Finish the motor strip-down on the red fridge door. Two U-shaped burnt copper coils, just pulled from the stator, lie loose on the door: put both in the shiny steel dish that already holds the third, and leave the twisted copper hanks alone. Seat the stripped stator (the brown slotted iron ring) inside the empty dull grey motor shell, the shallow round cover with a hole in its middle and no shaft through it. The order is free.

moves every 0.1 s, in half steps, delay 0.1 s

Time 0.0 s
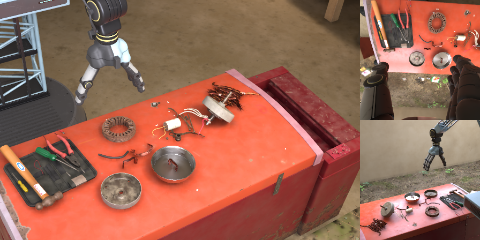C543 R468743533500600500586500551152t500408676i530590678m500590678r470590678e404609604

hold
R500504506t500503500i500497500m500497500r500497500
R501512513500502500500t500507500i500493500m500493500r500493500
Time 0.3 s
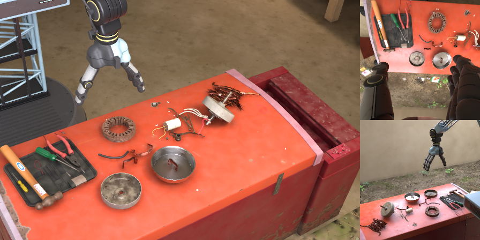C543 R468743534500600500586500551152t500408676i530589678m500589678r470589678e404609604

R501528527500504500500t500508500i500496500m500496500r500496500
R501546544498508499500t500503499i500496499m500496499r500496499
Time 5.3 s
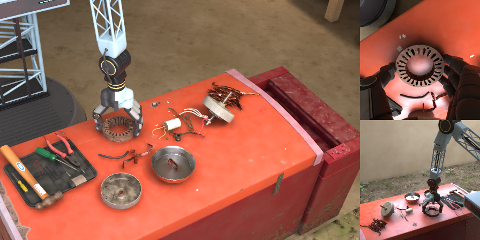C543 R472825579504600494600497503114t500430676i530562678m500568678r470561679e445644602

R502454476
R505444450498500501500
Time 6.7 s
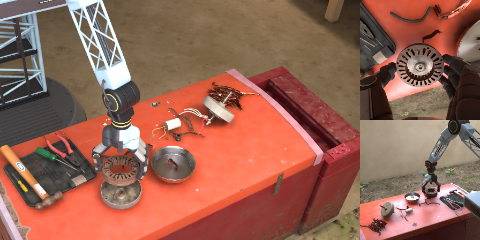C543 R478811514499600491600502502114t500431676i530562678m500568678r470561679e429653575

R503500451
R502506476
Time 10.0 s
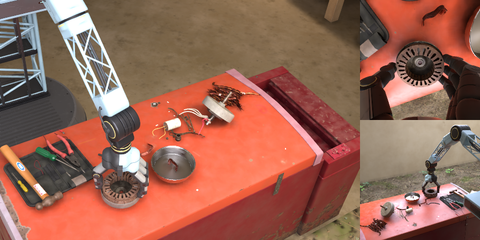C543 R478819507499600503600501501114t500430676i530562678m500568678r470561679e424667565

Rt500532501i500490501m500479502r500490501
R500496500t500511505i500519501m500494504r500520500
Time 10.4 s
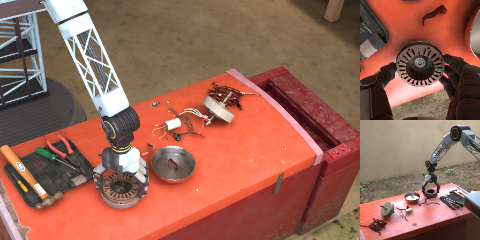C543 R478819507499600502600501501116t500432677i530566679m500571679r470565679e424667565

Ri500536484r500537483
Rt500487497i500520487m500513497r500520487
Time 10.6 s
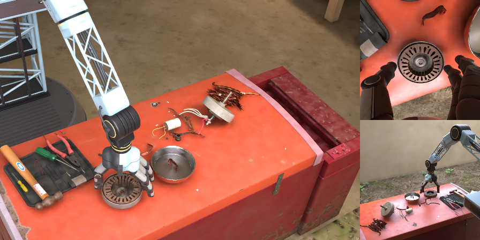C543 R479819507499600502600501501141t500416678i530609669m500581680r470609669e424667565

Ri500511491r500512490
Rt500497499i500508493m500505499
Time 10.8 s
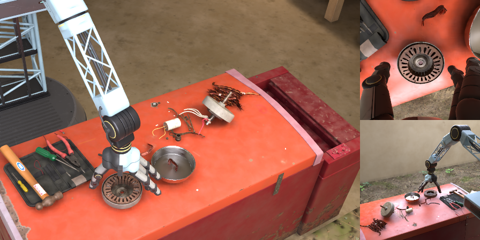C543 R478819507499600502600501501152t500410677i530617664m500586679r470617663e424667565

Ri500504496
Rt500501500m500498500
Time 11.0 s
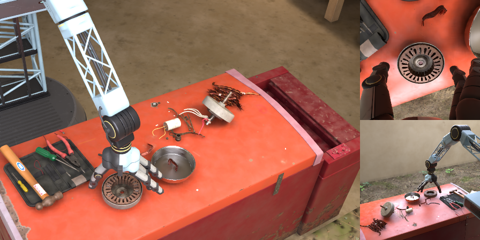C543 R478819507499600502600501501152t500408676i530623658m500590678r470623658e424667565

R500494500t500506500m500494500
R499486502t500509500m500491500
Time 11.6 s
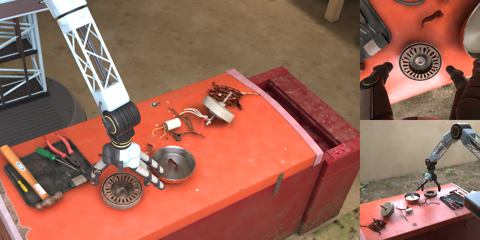C543 R479814508499600502600501503135t500419676i530625657m500577678r470624657e424663566

R519484559501482498500t500506500m500489500
R520494563501480498500t500506499m500489500
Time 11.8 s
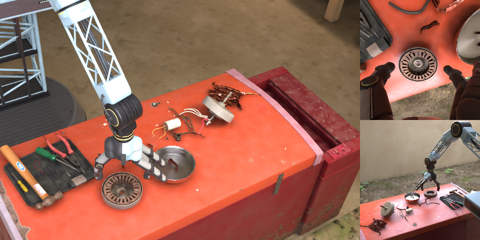C543 R481811515500600502600500509121t500425677i530625657m500569678r470624657e424657570

R522500566501478498500t500507499m500489500
R524504566501476498500t500508499m500490500
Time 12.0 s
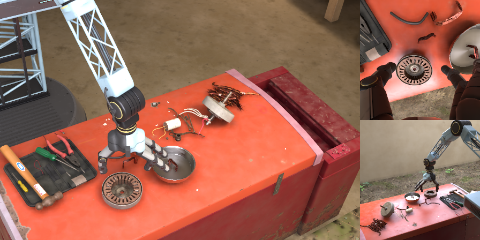C543 R483810520500600502599499515113t500427677i530625657m500564678r470624657e425656571

R522506566501476498500t500508500m500495500
R519506567500476500500t500509500m500497500
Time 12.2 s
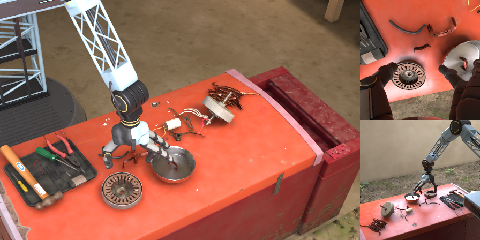C543 R485811527501600502597499524102t500432676i530625657m500557678r470624657e426654573

R521506568499476498500t500509500
R522508566499476498500t500501500i500499501m500493500r500500501
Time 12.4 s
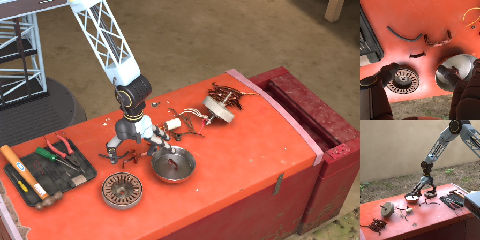C543 R488812537501600502593498535095t500437676i530625657m500555678r470624657e429651577

R521508561501480498500t500513500i500496504m500473497r500496504
R521510560501484498500t500499500i500501500m500501500r500501500
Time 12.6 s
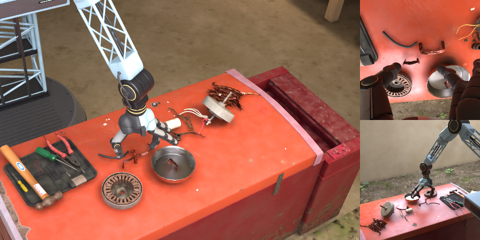C543 R490813544502600501590498544089t500440676i530624657m500551678r470625657e431651579

R516510548500488500500t500502500i500501499m500508500r500501499
R513512537500490500500t500503500m500511501
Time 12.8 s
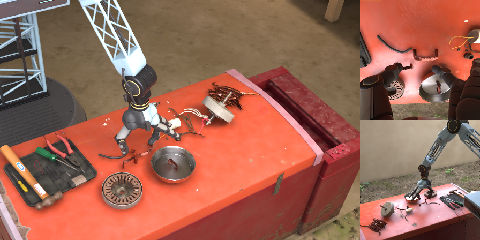C543 R493814550502600502587497549078t500443676i530624657m500544678r470624658e433650581

R507514520t500501500i500501499m500506500
R502512509r500503497
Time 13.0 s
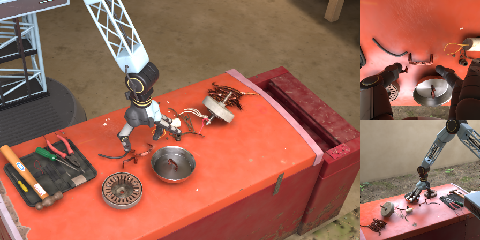C543 R494815553502600501586497551085t500444676i530622660m500552678r470622659e434651582

R499506502i500505496
hold
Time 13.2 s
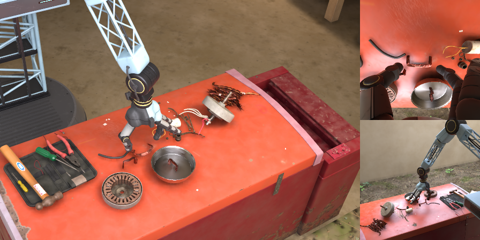C543 R494817554502600502586497551086t500444676i530622659m500553678r470622659e434652582

Ri500502498
hold
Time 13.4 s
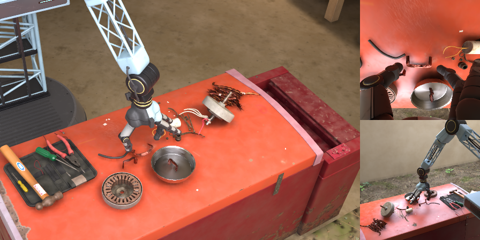C543 R494817554502600502586497551087t500444676i530625657m500554678r470622659e434652582

R500500500
R500508500
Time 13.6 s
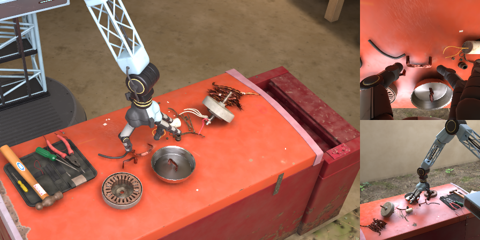C543 R494817554502600502586497551087t500444676i530625656m500554678r470622659e434652582

R500516500
R500526500
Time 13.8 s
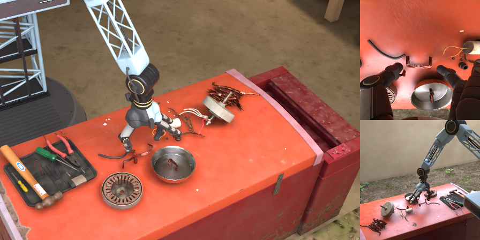C543 R494818554502600502586497551087t500444676i530625656m500554678r470622659e435652581

R500530500
R500526500
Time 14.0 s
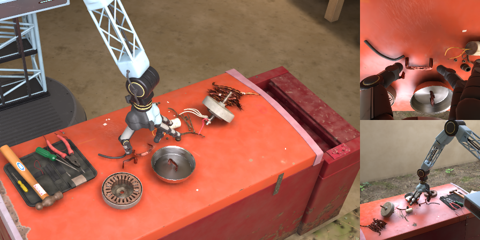C543 R494821554502600502586497551087t500444676i530625656m500554678r470622659e435654581

R500518500
hold
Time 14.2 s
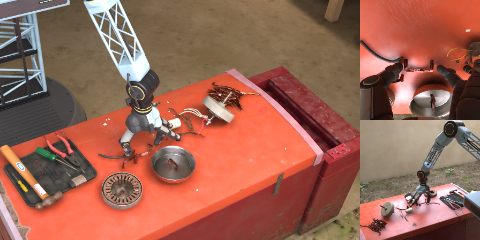C543 R494824554502600502586497551087t500444676i530625656m500554678r470622659e437657580

R500502500500502500500
hold
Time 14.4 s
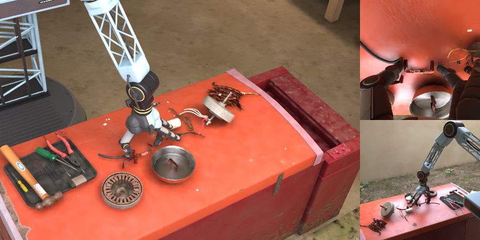C543 R494824554502600502586497551087t500444676i530625656m500554678r470622659e437658580

hold
R498500499i500501499m500494500r500502498
hold
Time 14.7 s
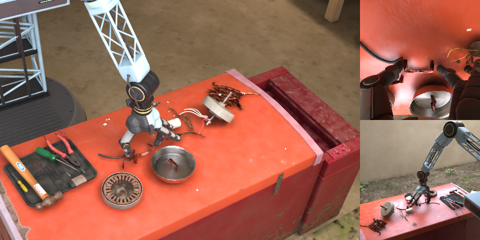C543 R494824554502600502586497551087t500444676i530625656m500554678r470622659e437657580

Rm500494500
Rm500494500r500502498
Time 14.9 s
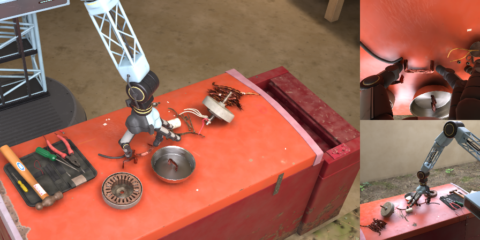C543 R494824554502600502586497551082t500444676i530626656m500549678r470621660e437657580

R500500500m500494500r500502498
Rm500495500r500502498
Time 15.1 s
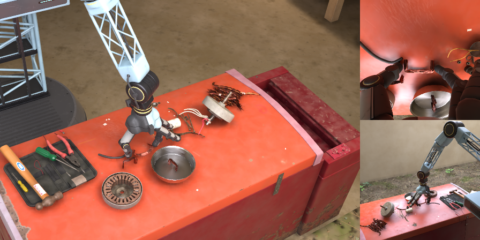C543 R494824554502600502586497551079t500444676i530626655m500546678r470621661e437657580

Rm500495500r500502498
Rm500494500r500502498
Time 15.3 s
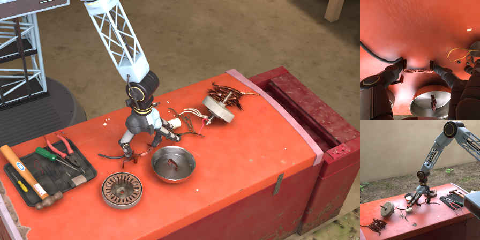C543 R494824554502600502586497551078t500443676i530626655m500544678r470619662e437657580

Rr500502498
Rt500501500r500502498
Rt500502500m500497500r500502498
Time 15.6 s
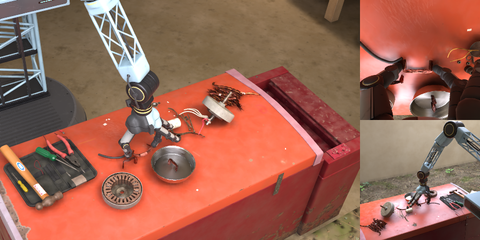C543 R494824554502600502586497551077t500442676i530626655m500542679r470617663e437657580

Rr500502498
R500498500r500502498
R500488500
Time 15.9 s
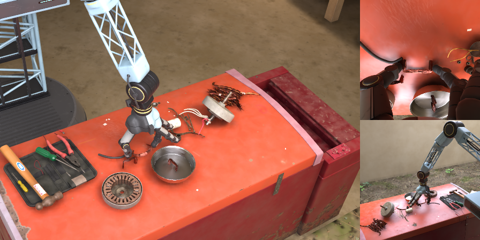C543 R494824554502600502586497551077t500442676i530626655m500543679r470615665e437657580

R501472498
R509448490497508495500
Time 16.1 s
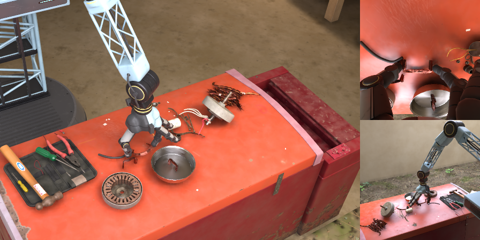C543 R494821554502600502586497551077t500442676i530626655m500543679r470614666e436655581

R522432479496518491500
R543440462493530488500
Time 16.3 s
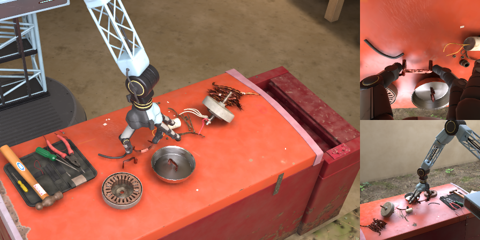C543 R496814551506600500589495545077t500442676i530626655m500543679r470614666e434650582

R563462442492538483500
R576482433491540481500
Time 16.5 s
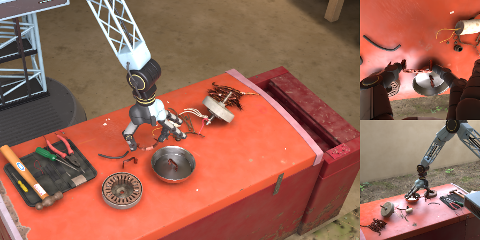C543 R501810547510599497593492535077t500442676i530626655m500543679r470614666e434649584

R576494431490540483500
R573502437490534485500
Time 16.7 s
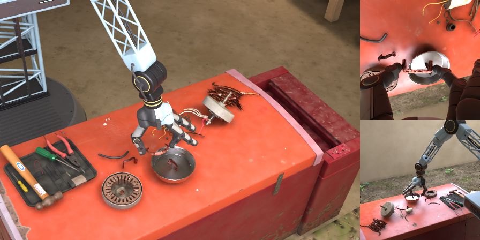C543 R512809538517598490597485517077t500442676i530626655m500543679r470614666e438652585

R565506443491528487500
R543510462494518490500
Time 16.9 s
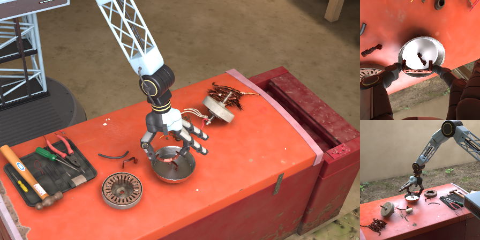C543 R519809531520597485598481507077t500442676i530626655m500543679r470614666e442656586

R522514479
R508512494
